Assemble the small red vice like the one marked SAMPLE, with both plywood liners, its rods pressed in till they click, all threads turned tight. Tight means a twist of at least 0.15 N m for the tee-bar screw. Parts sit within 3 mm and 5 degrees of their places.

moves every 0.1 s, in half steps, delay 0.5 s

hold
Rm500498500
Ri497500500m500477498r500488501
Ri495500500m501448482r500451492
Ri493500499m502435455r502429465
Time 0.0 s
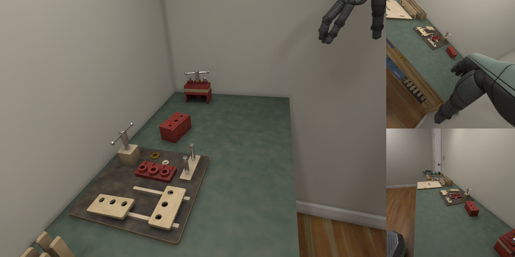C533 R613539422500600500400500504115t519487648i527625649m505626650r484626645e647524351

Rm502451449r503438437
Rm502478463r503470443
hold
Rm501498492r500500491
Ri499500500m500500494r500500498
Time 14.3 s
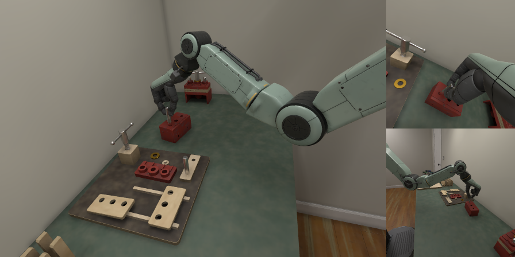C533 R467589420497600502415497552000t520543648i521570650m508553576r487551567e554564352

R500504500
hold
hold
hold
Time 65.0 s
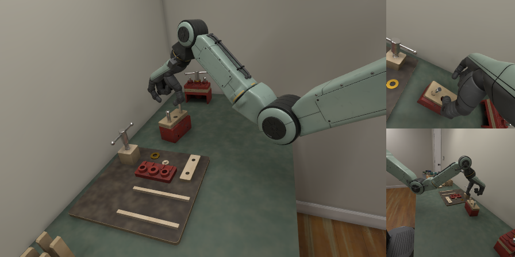C533 R467582426501600500415501553035t521519635i521593636m508553586r487549576e546570361

Rt502488510i502514512m498506527
Rt500478513i503525513m498534552
Rt498473509i506525507m500563553
Rt498480503i508515501m502561533
Rt500491500i507506499m502543510
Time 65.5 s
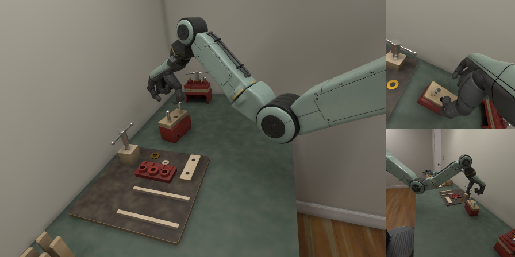C533 R467582426501600500415501553035t521519635i521594636m508552589r487549579e546569362

Rt500496499m501520501
Rm500509500
hold
Rt499505501i500495501m500499500
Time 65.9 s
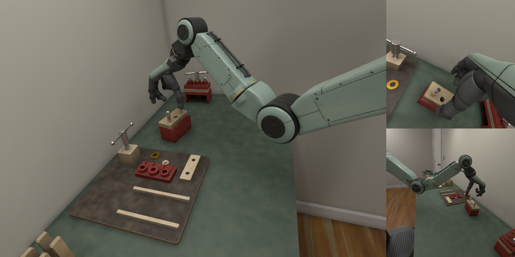C533 R467582426501600500415501553095t520494649i525621650m507595647r487549580e546569362

R498498493500492500500t499509501i500492501m500495500
R497498486500484500500t500512501i500489501m500492500
R495502476500476500500t500511500i500490500m500490500
R495506468499470501500t500511500i500490500m500489500
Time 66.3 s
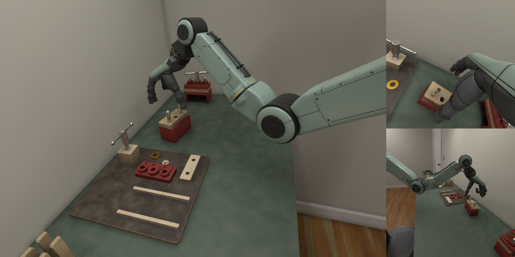C533 R467582426501600500415501553115t520487648i531625649m508625650r487549580e546569362

R493508463499466501500t500511500i500490500m500489500
R493510463499464501500t500507500i500489500m500489500
R493512463497464500500t500507500i500496500m500489500
R493512463497466500500i500496500m500495500
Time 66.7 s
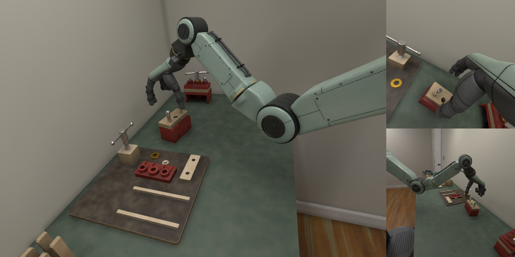C533 R467582424501600500411501545101t520497649i531615650m508619650r487549580e546569362

R493510463499466501500i500498500m500495500
R494512462499464501500t500507500i500495500m500497499r500500499
R493512463499464501500t500499500i500499500m500499500r500499500
R493512463499464501500t499500500m500499500
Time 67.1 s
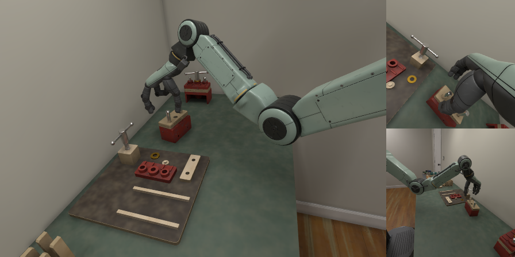C533 R465584417501600500403500524078t520508649i530604650m508607650r487549580e547570361

R492514462500464500500t500498500i500501500r500500501
R492514462500466500500
R493512463497466500500
R493514463497464500500
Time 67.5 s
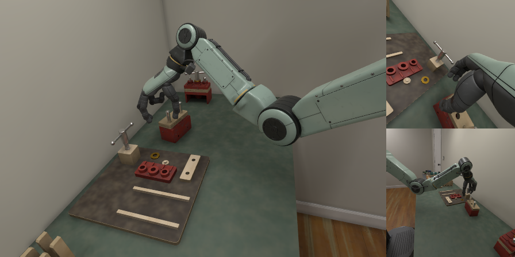C533 R464586408500600500400500496067t520513649i530599650m508600650r487549580e547570361

R493514463499464501500
R493514463499464501500
R493514463499464501500
R493514463499466501500
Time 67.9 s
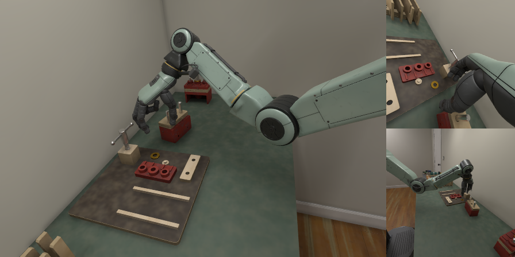C533 R462590399500600500406500466067t519513649i530599650m508599650r487548580e545569360

R493514463500466500500
R492514462500464500500
R493516463499464501500
R493516463499466501500
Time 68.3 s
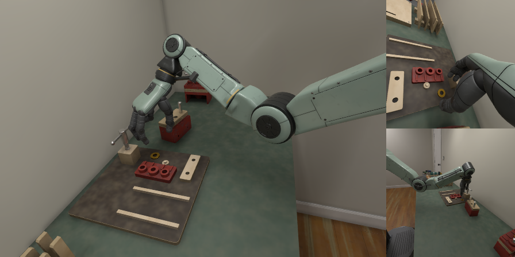C533 R461592392499600499417499444067t519513649i530599650m508599650r487548580e542567360

R493516463500466500500
R493516463501466501500
R495516470500472503500
R497516480499480501500
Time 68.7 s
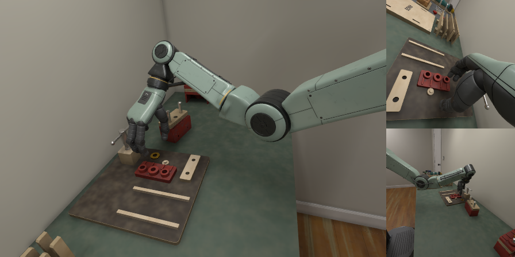C533 R459596383499600498438498421067t519513649i530599650m508599650r487548580e538564358

R500508489
R500502497
R500500500500500500500
hold
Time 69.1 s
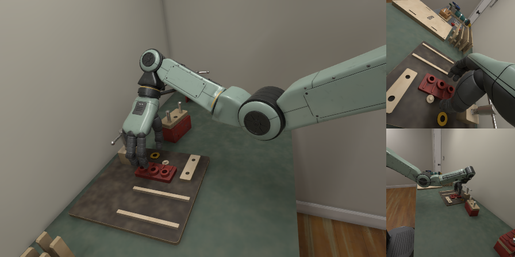C533 R457600375498600498461498408067t519513649i530599650m508599650r487548580e533561356

hold
R500510500
R500522500501500499500
R500532500
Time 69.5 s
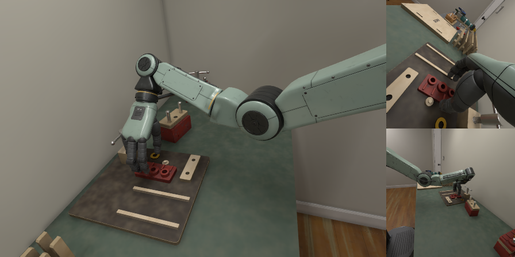C533 R457602373498600498467497406067t519513649i530599650m508599650r487548580e532561355

R500538500
R501534499
R501526499
R501514499500500500500
R500506500
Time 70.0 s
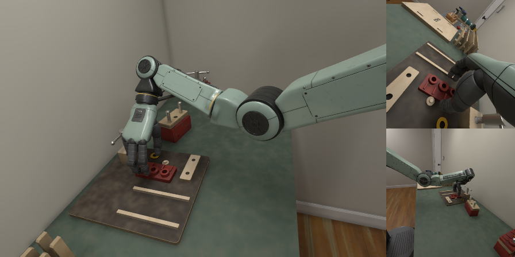C533 R457604373498600498467498406067t519513649i530599650m508599650r487548580e532561355

hold
hold
Rt500502500i500499500m500498500
Rt500505500i500495500m500495500
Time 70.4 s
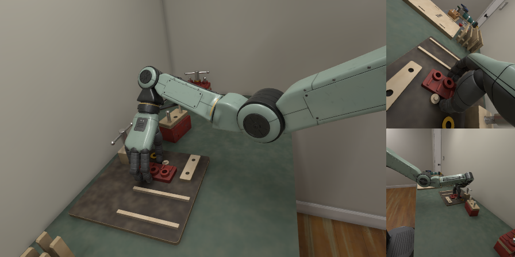C533 R457611372499600498467498406067t519513649i530599650m508599650r487548580e533562354

Rm500495500
Ri500495500m500495500
Rt500505500i500495500m500499500
Ri500495500
Rt500504500i501500500
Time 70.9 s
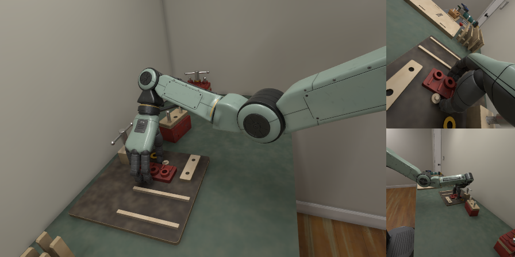C533 R457612372499600498467498406066t520513649i530599650m508599650r487548580e533562354

Rt500504500i500501500
Rt500511499i499494499m500494499r500500498
Rt501525496i499485498m500487497r500500496
R499500499t503538490i498478496m500481494
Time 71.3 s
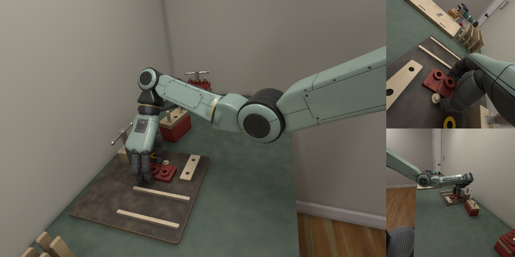C533 R457612372499600498467498406058t520517649i530594650m508594650r487548580e533562354

R500488500r500500496
R501470501499502499500t503539489i498479495m499481494r500500497
R509448514499510501500r500500497
R521434528499520501500r500500497
R535438544500528500500
R544442558500534500500r500501497
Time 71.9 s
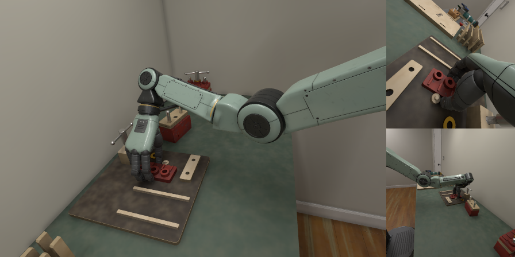C533 R457612372499600498467498406053t520520649i531592650m508592650r487549578e533562354

R552454570499534499500
R556462577500534500500r500501497
R561470581500532500500
R564476581499528499500m500482495r500501498
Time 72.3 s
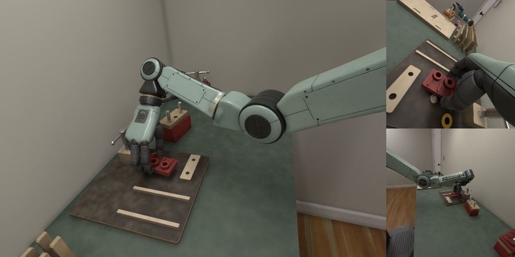C533 R459603375499600498459497409051t520521649i531591650m508591649r487549573e535563356

R562482583499524499500
R561488584501520499500
R564494584501516499500r499501499
R564498584500514500500
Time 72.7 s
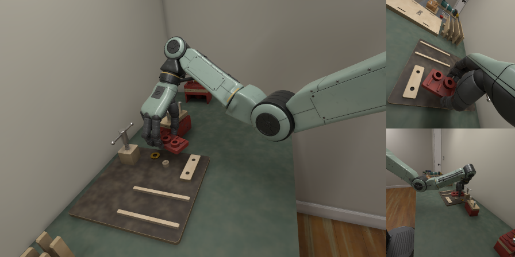C533 R470594390498600498437497422051t520521649i531591650m508591649r487550570e544567362

R564506584500512500500
R562510583501508499500
R561522579501506499500
R556530577501506499500
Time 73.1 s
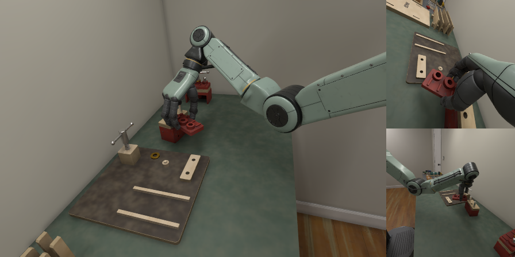C533 R484591409498600498423497436051t520521649i531591650m508591649r487551568e553567370

R552546568
R541558555
R527556533
R512542514
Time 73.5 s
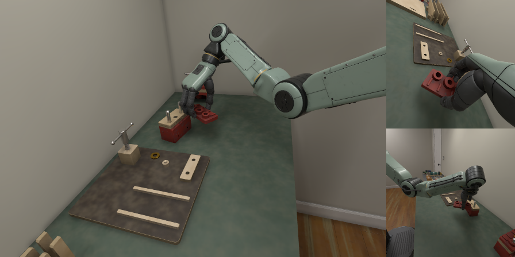C533 R498593428498600498418497443051t520521649i531591650m509591649r486551567e561562379

R502520504
R500504500
hold
Rt505539489
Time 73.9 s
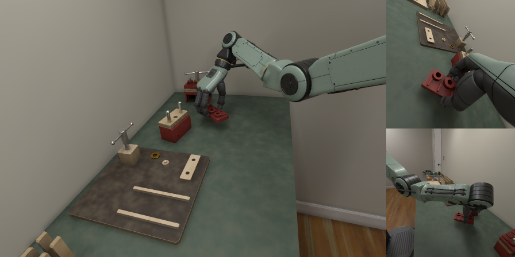C533 R509604443498600498416497445051t519521649i531591650m509591649r486551567e566555387

hold
hold
R500492497
R500490497
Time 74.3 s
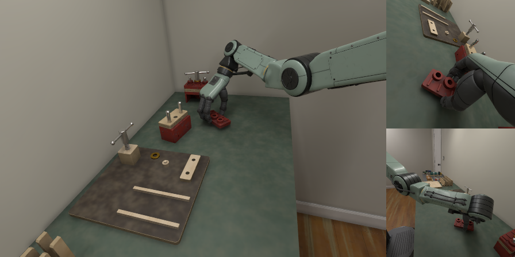C533 R510611446498600498416498445051t519521649i531591650m509591649r486551567e567553388

hold
hold
hold
R500502500499500499500
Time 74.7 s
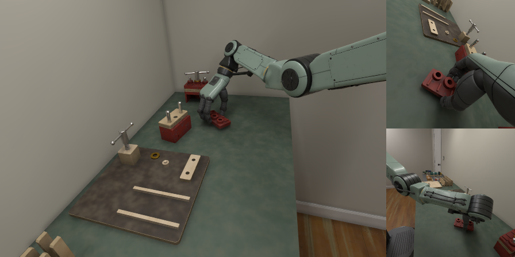C533 R510611445498600498416498445051t520521649i531591650m509591649r486551567e567554388

R500508500497500497500
R497510500497500497500
R497508500497500497500
R500502500
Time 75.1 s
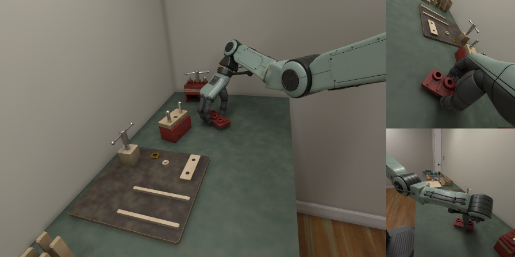C533 R510611445498600498416498445051t521521649i531591650m509591649r486551567e567554388

hold
hold
hold
R501498499t502530493i499484497m499486497
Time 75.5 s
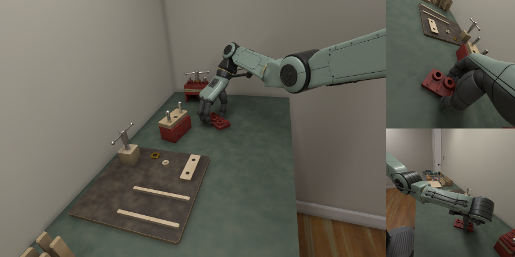C533 R510614445500600497416498445051t521521649i531591650m509591649r486551567e566551389

R501496499t501510498i500495499m500495499
Rt500499500i500501500m501500500
R500494500m500501500
R500488500i500501500
R501482499t500501500i500501500m500501500
R503474494501500501500t500498500i500503500m500503500
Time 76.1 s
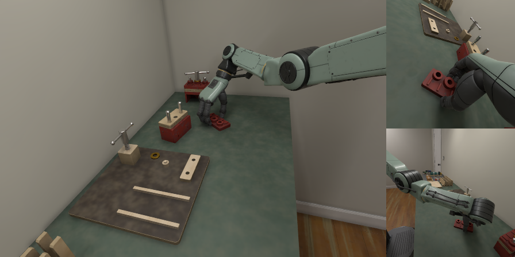C533 R510615445501600496416498445052t520521649i531591650m508591650r486551567e566550390

R504466493t500493500i500506500m500506500r500498504
R505466489504500501500t499493500i500507500m500507500r500499506
R507472487506502500500i500504500r500500508
R504486490503512500500t499499500m500501500r501499507
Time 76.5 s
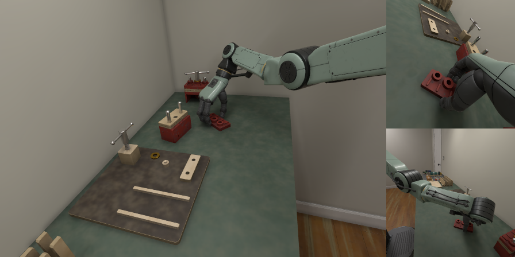C533 R510614445501600496416498445056t520518649i531593650m509593650r486551567e566549390

R501496496500528500500r501499506
R500502500500546500500r501498504
R500500500500560500500r500499502
R501500499500572500500
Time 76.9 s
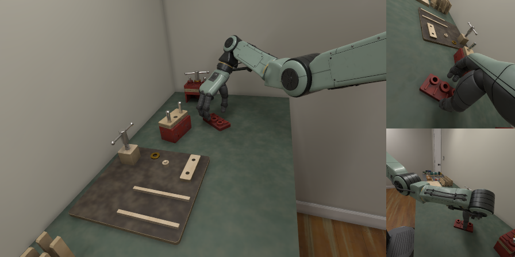C533 R511607445500600498416498445063t520515649i531597650m509597650r486550569e567555387

R501500499500578500500
R499500499500580500500
R499500499500580500500
R500502500500580500500
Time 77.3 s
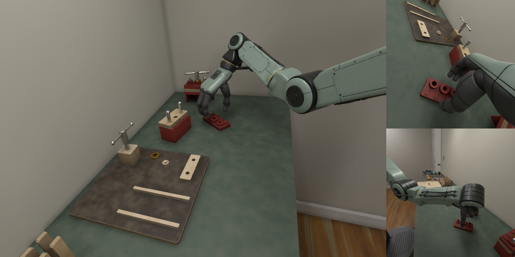C533 R511604443500600500407500464068t519513649i531600650m509599650r487549579e570565381

R500500500500578500500
R499500499501578499500
R499502499501578499500
R499502499501578499500
